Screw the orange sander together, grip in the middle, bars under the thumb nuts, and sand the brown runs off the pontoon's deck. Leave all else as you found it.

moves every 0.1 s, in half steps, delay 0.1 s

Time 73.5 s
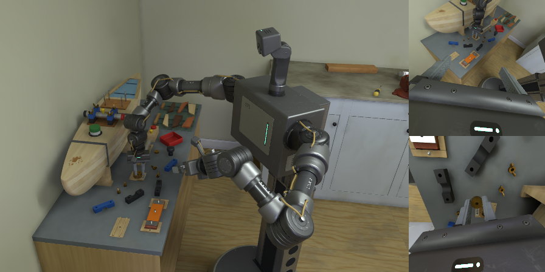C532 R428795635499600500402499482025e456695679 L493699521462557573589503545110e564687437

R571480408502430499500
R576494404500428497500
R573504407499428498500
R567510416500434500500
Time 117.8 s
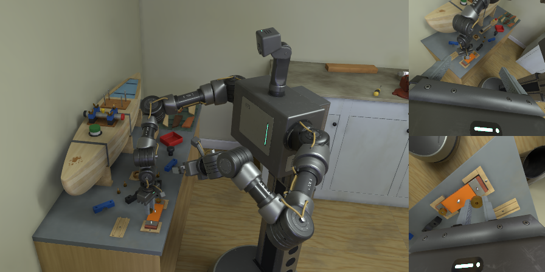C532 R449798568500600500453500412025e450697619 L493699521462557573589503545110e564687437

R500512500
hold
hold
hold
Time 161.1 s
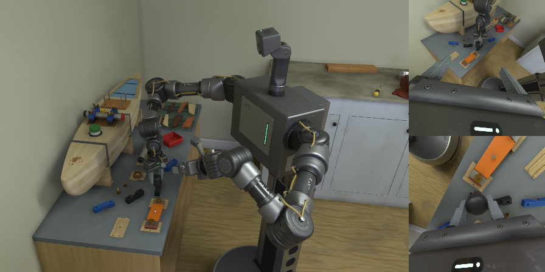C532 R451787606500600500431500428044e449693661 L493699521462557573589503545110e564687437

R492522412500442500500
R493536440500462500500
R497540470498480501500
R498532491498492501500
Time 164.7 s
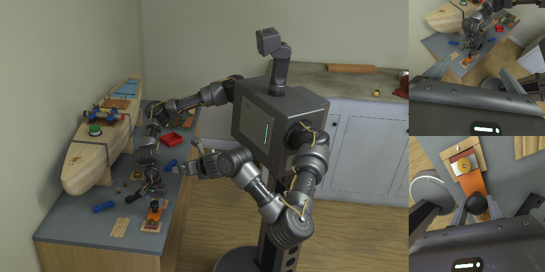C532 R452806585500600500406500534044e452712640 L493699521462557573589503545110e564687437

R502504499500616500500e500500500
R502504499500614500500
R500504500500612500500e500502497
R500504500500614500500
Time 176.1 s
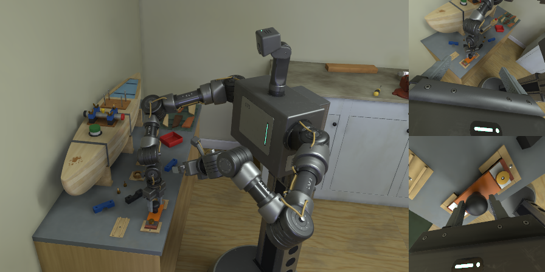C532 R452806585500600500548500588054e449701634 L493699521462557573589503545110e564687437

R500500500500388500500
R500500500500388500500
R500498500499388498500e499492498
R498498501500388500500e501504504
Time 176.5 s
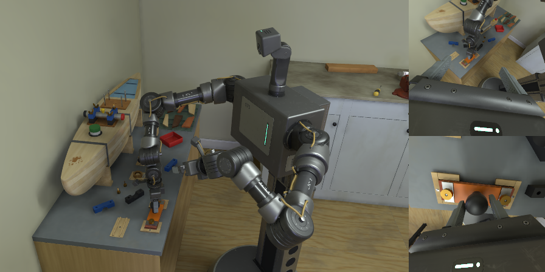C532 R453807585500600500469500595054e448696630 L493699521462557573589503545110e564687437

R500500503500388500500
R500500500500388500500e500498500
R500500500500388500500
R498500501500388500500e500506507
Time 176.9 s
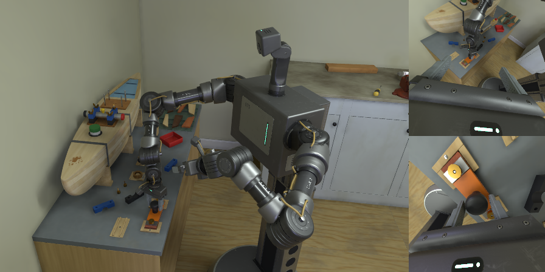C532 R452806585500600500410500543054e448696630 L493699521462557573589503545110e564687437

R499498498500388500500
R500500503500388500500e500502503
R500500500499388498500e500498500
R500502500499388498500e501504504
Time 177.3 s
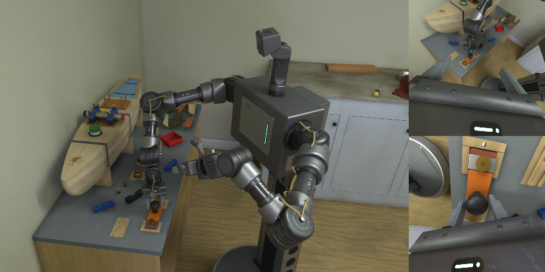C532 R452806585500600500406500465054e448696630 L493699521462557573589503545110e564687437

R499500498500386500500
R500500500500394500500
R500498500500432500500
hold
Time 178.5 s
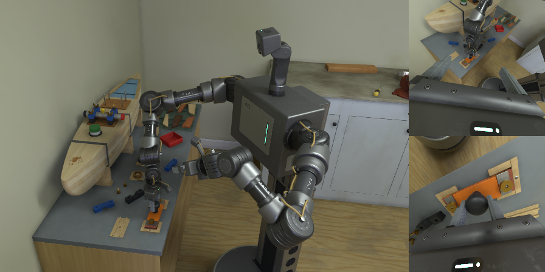C532 R452806585500600500469500405044e448694628 L493699521462557573589503545110e564687437

R501500502500608500500
R501500502500612500500
R501500502500612500500
R501500502500612500500
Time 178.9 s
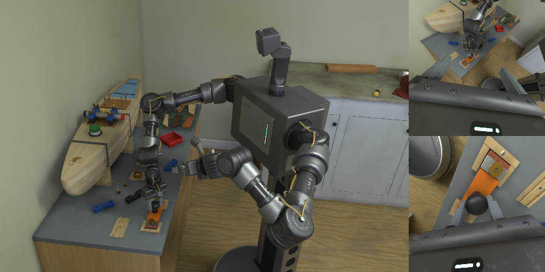C532 R452806585500600500415500448044e448698632 L493699521462557573589503545110e564687437

R501500502500614500500
R500500500500614500500
R502500499500612500500
R503500500500612500500e505518506
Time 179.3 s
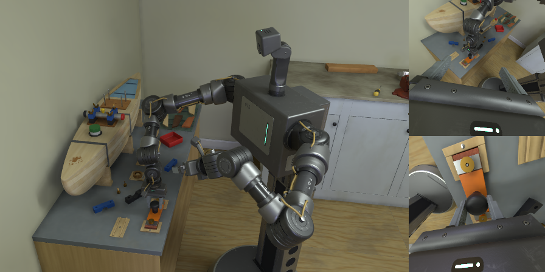C532 R452807585500600500403500525044e450704636 L493699521462557573589503545110e564687437

R502500499500612500500
R502500499502612499500
R502500499502614499500
R503500500500614500500
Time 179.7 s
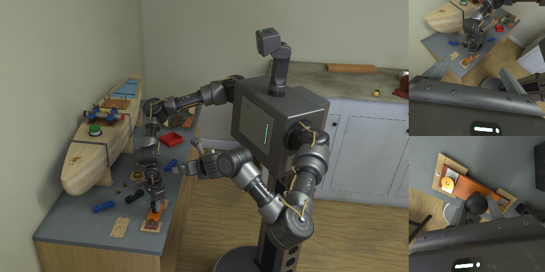C532 R452807585500600500451500587044e451708638 L493699521462557573589503545110e564687437

R500500500500612500500
R500500500500610500500
R500500500500614500500e505514504
R500500500500612500500e500500497
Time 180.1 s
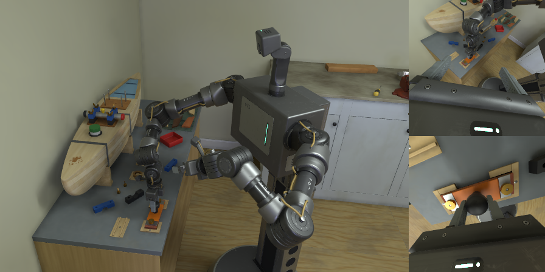C532 R452807584500600500530500595044e453713640 L493699521462557573589503545110e564687437

R500500500500612500500
R500500500500612500500e499498498
R500500500500614500500
R500500500499614498500e499498498
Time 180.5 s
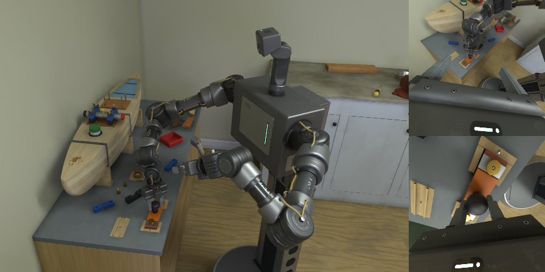C532 R452807584500600500590500544044e453714640 L493699521462557573589503545110e564687437

R500500500499612498500e500498500
R500500500500612500500e498494497
R500500500500612500500e499498498
R500500500499614498500
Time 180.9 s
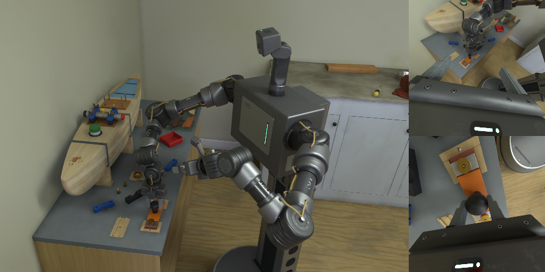C532 R452807584500600500594500466044e453714639 L493699521462557573589503545110e564687437

R500500500500614500500
R501500502500606500500
R501500502499568498500
R501500502500526500500
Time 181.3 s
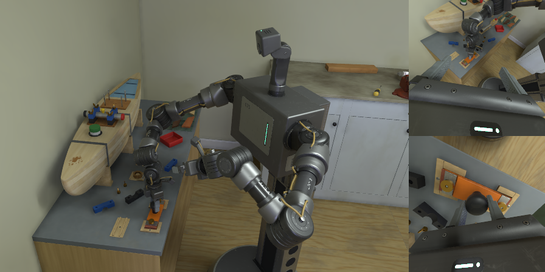C532 R452807584500600500541500409044e454717640 L493699521462557573589503545110e564687437

hold
hold
R500500500499500498510
hold
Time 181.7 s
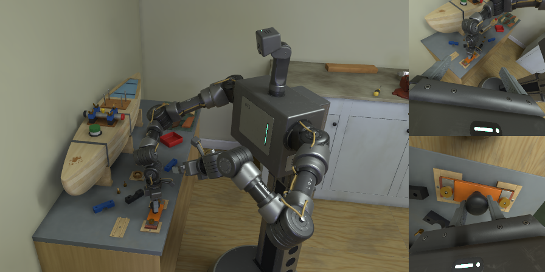C532 R452807585500600500530500405044e455717641 L493699521462557573589503545110e564687437

hold
hold
R500498500500492500500
R500498500500454500500e494486495
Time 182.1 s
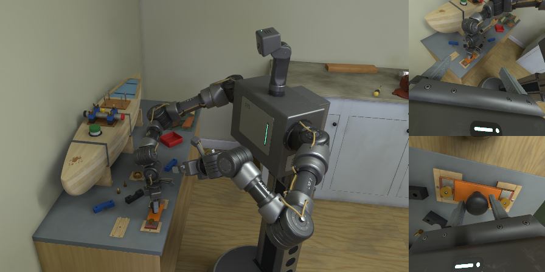C532 R452807585500600500530500405054e455717641 L493699521462557573589503545110e564687437

R500500500500414500500
R502500499500392500500
R502500499500388500500
R500498500498386501500e488474491
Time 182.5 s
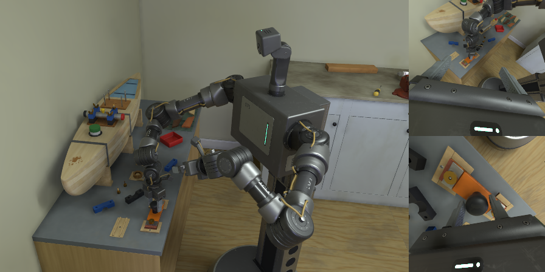C532 R452807584501600500579500439054e453715640 L493699521462557573589503545110e564687437

R500500500498388501500
R500498500500388500500
R503500500500388500500
R503500500500386500500
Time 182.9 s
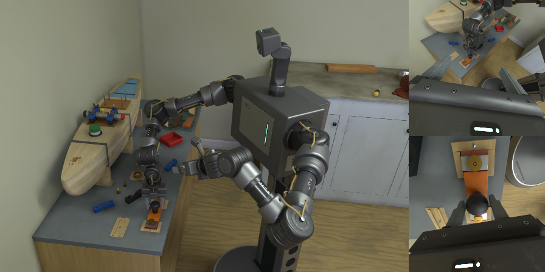C532 R452807584500600500599500515054e452710638 L493699521462557573589503545110e564687437

R502500499500388500500e492474486
R500498500500388500500
R500498500500388500500
R501500502500386500500
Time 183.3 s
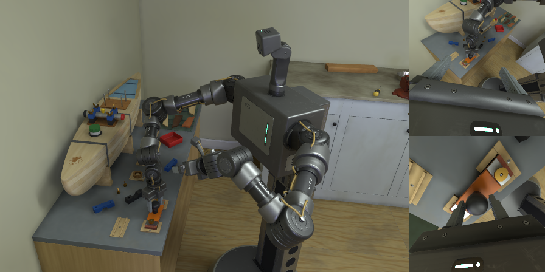C532 R453807584500600500557500582054e450705636 L493699521462557573589503545110e564687437

R500500503498388501500e493474488
R500500503500390500500
R500498500500388500500
R500500500500388500500
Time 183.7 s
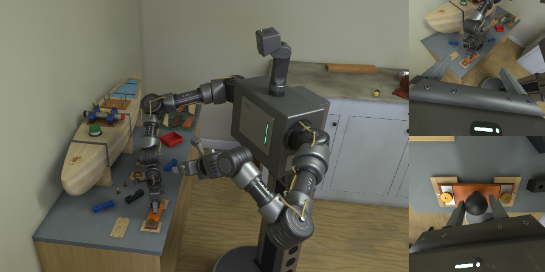C532 R453807585500600500479500598054e449700633 L493699521462557573589503545110e564687437

R500500500500388500500
R498500501500388500500e498488494
R498500501500388500500e500498503
R498500501499388498500
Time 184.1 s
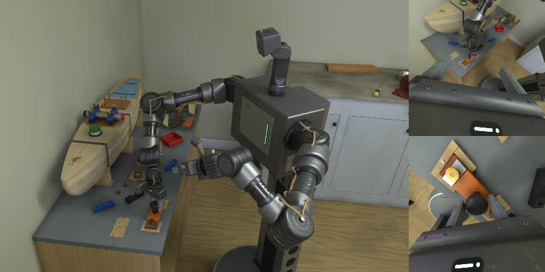C532 R452807585500600500415500552054e448696630 L493699521462557573589503545110e564687437

R500498500500388500500e500498500
R500498500500388500500
R500500500500388500500e501506504
R499500498500386500500e501506504
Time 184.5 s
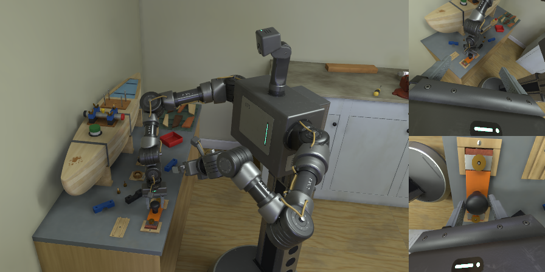C532 R452807585500600500403500475054e448696630 L493699521462557573589503545110e564687437

R501502502500388500500e501506504
R500500500500388500500
R500500500500396500500
R499498498500432500500
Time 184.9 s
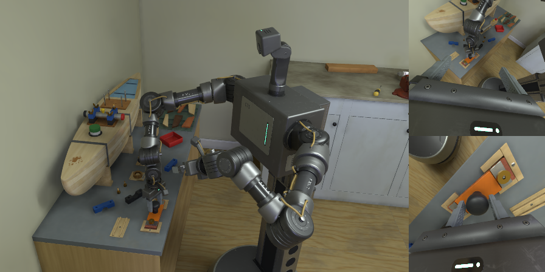C532 R452807585500600500451500413054e448696630 L493699521462557573589503545110e564687437

R500500500500474500500
R500500500
R500500500500500500480
hold
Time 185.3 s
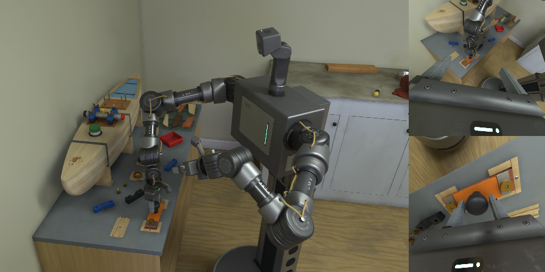C532 R452807585500600500470500405054e448694628 L493699521462557573589503545110e564687437

hold
hold
hold
hold
R500498500500508500500
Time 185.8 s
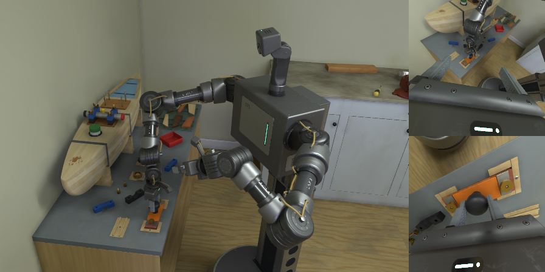C532 R452807585500600500470500405044e448694628 L493699521462557573589503545110e564687437

R500500500500544500500
R501500502500586500500
R501500502500608500500
R501500502500612500500
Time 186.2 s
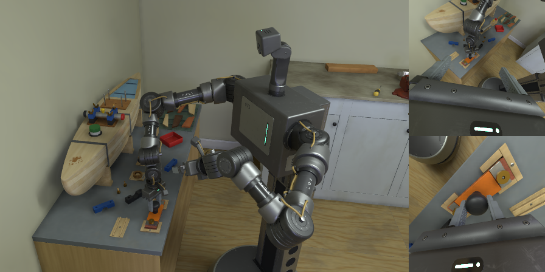C532 R452807585500600500434500424044e448696630 L493699521462557573589503545110e564687437

R501500502500612500500
R501500502500614500500
R503500500500612500500
R503500500500612500500
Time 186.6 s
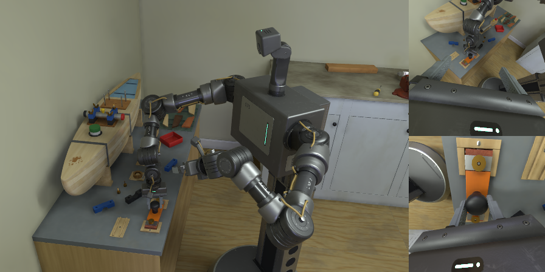C532 R452807585500600500400500495044e449702634 L493699521462557573589503545110e564687437

R503500500500614500500
R500500500500614500500e505518511
R500500500500612500500
R500500500500612500500
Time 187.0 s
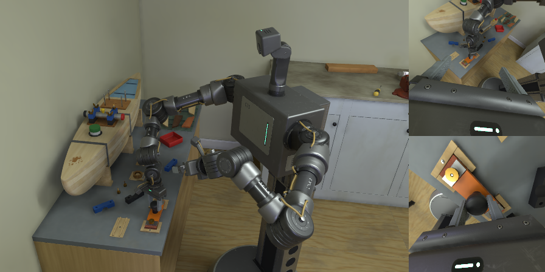C532 R452807585500600500428500570044e451707637 L493699521462557573589503545110e564687437

R502500499500612500500
R502500499500612500500
R502500499500612500500
R502500499500612500500
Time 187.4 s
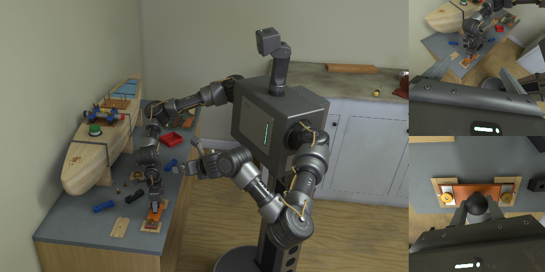C532 R452807585500600500500500600044e452711639 L493699521462557573589503545110e564687437

R500500500500612500500e505512504
R500500500500612500500e499498498
R500500500500612500500
R500500500500612500500e499498498
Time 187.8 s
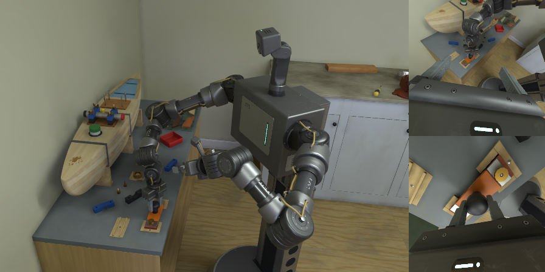C532 R452807584500600500572500569044e453714640 L493699521462557573589503545110e564687437

R500500500500614500500
R500500500500614500500e499498498
R500500500500612500500e499498498
R500500500500612500500e498494497
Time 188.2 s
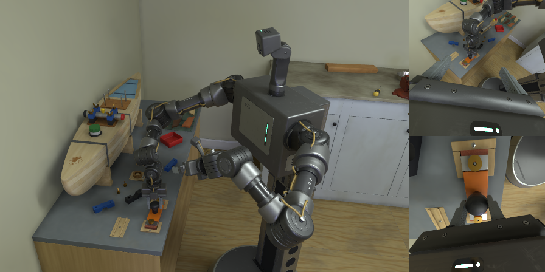C532 R452807584500600500600500495044e453715640 L493699521462557573589503545110e564687437

R500500500500612500500e500498500
R500500500500614500500
R501498502500614500500
R501500502500606500500
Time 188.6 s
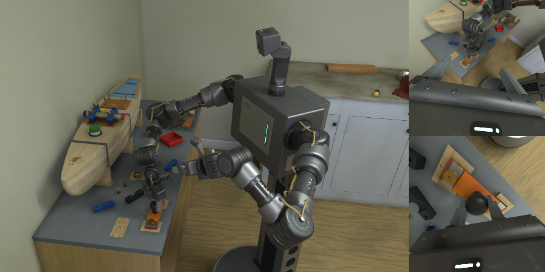C532 R452807584500600500565500424044e454715640 L493699521462557573589503545110e564687437

R500500500499566498500
R500498500500526500500
hold
hold
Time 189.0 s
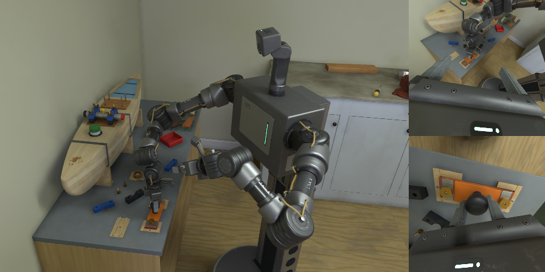C532 R452807584500600500530500405044e455718641 L493699521462557573589503545110e564687437

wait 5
R500496500500500500510
hold
hold
hold
hold
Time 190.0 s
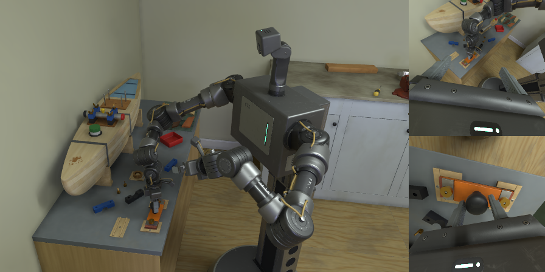C532 R452807584500600500530500405054e455718641 L493699521462557573589503545110e564687437

hold
R500502500500476500500e491482494
R502500499500432500500e483464490
R500498500500400500500
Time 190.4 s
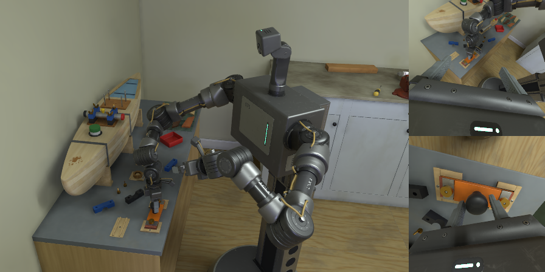C532 R452807584500600500536500407054e454716640 L493699521462557573589503545110e564687437

R501498502500390500500
R501500502500388500500e491476492
R500500500500386500500
R502500499500388500500
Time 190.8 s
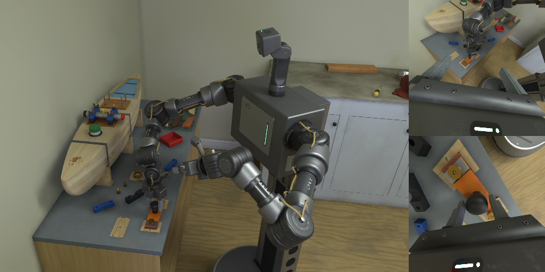C532 R452807585500600500590500456054e452710639 L493699521462557573589503545110e564687437

R503500500500388500500
R502500499500388500500
R500500500500388500500
R500500500500388500500
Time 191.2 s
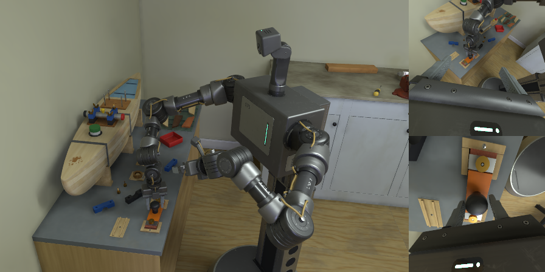C532 R453807584500600500594500535054e450706637 L493699521462557573589503545110e564687437

R501500502500388500500
R501498502500388500500
R501498502500388500500e494472485
R500500500500388500500
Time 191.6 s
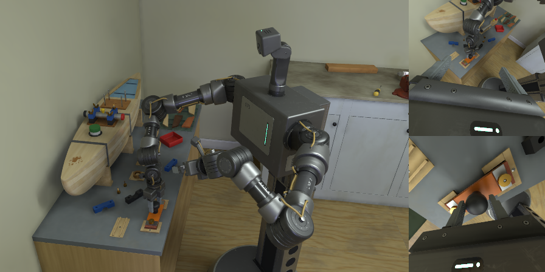C532 R453807585500600500539500592054e449702634 L493699521462557573589503545110e564687437

R500500500500386500500
R498500501500386500500
R500498503500388500500
R500498500500388500500e499494498
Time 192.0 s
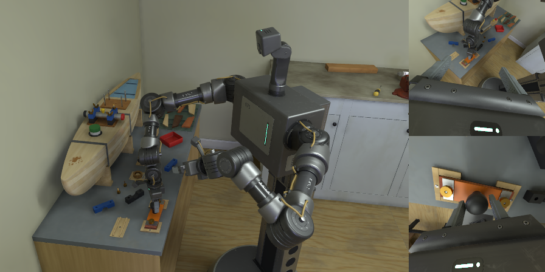C532 R452807585500600500460500592054e448697631 L493699521462557573589503545110e564687437

R500500500499390498500
R498502501499388498500e500500503
R498500501498388501500e500500503
R500500503500388500500e501504504
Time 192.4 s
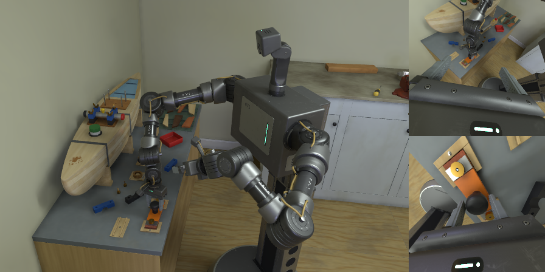C532 R452807585500600500406500534054e448696630 L493699521462557573589503545110e564687437

R500498500500388500500e500500500
R499498498500388500500e500500500
R500500497500388500500e500500500
R499500498500388500500
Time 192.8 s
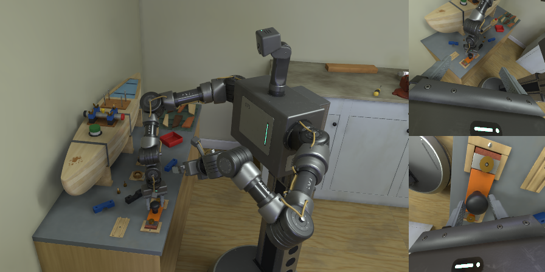C532 R452807585500600500410500456054e448696630 L493699521462557573589503545110e564687437

R500500500500388500500e498488491
R500498500500412500500
R501500502500456500500
R500500500
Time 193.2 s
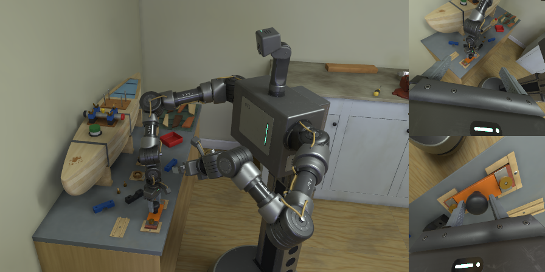C532 R452807585500600500465500406054e448694629 L493699521462557573589503545110e564687437

hold
R500500500500500500480
hold
hold
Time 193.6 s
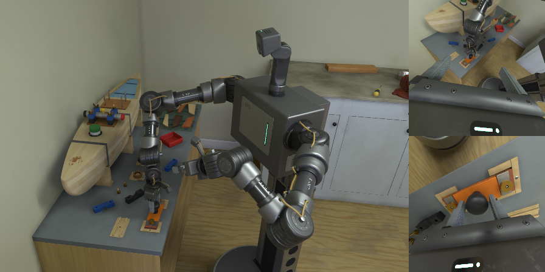C532 R452807585500600500470500405053e448694628 L493699521462557573589503545110e564687437

hold
hold
hold
R500500500500524500500
R500500500500568500500
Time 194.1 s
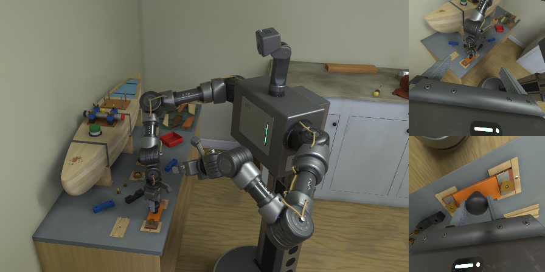C532 R452807585500600500470500405044e448694628 L493699521462557573589503545110e564687437

R501500502500600500500
R501500502500610500500
R501500502500612500500
R501500502500612500500
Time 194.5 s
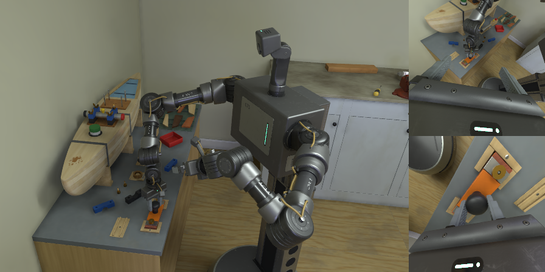C532 R452807585500600500421500439044e448698632 L493699521462557573589503545110e564687437

R501500502500612500500
R501500502500612500500e505518514
R503500500500612500500
R503500500500614500500
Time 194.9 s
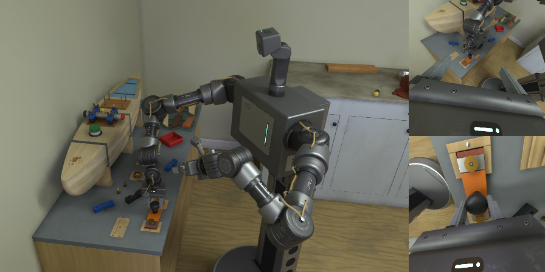C532 R452807585500600500401500514044e450703635 L493699521462557573589503545110e564687437

R503500500500612500500
R500500500500612500500
R500500500500612500500
R502500499500614500500
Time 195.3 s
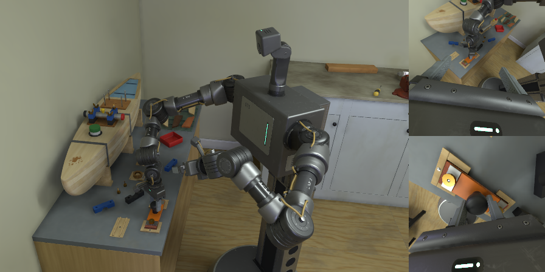C532 R452807585500600500442500582044e451708638 L493699521462557573589503545110e564687437

R503500500500590500500
R500500500500552500500
hold
R498500501500510500500
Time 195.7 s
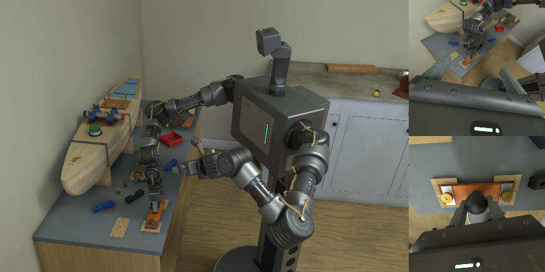C532 R453807585500600500495500600044e452712639 L493699521462557573589503545110e564687437

hold
hold
R498500501500508500516
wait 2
R500500500
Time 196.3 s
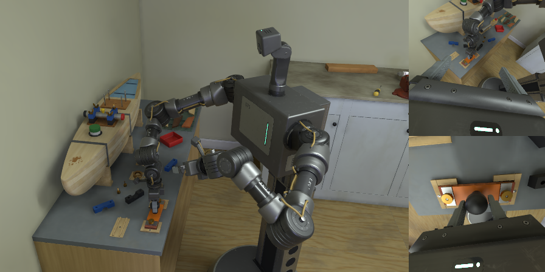C532 R452807585500600500497500600056e452712639 L493699521462557573589503545110e564687437

hold
hold
R502500499498484501500
R499500498495454504500e493484508
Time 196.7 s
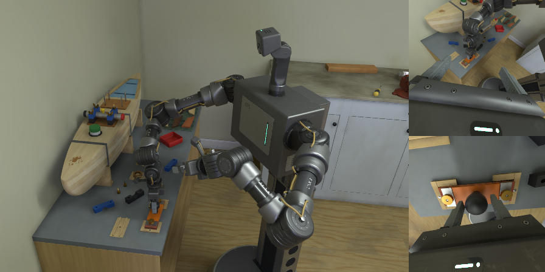C532 R453807585500600500498500600060e453712639 L493699521462557573589503545110e564687437

R497500500492428509500
R499500498491412512500
R500500497489406515500
R499500498487408522500
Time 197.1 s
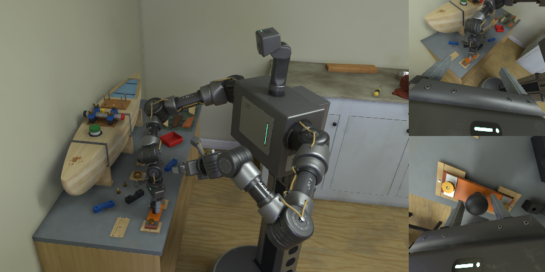C532 R452807584495600493447503585060e451709642 L493699521462557573589503545110e564687437

R498500497479428528500
R498500494465456533500
R497500492453482534500
R498496494446496535500
